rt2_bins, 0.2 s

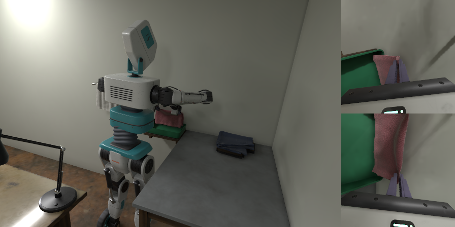R 585 -103 171, 82 12 -56, 55 8 83, 9. L 555 99 170, 82 12 -56, 55 7 83, 7. Base. Camera -1006 -801 751, 85 42 -32, 46 -89 6

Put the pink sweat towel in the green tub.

0 131 128 121 128 128 128 243 132 129 121 128 128 128 244 128 128 128
